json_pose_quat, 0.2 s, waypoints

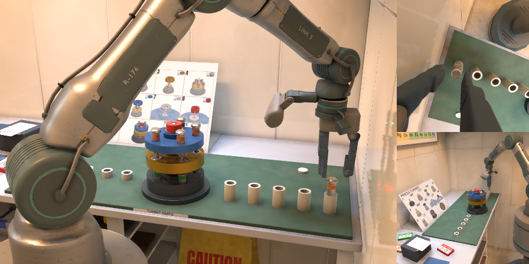R 564 -297 115, 0 0 -100, -34 94 0, 37. Base. Camera -405 -563 556, 80 50 -34, 53 -85 -1
{"arm": {"position": [0.564, -0.297, 0.115], "rotation": [0.001, 0.174, -0.985, 0.001], "gripper": 0.037}, "base": [0.000, 0.000, 0.000]}

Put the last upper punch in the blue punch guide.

{"arm": {"position": [0.564, -0.297, 0.097], "rotation": [-0.003, 0.170, -0.985, 0.002]}}
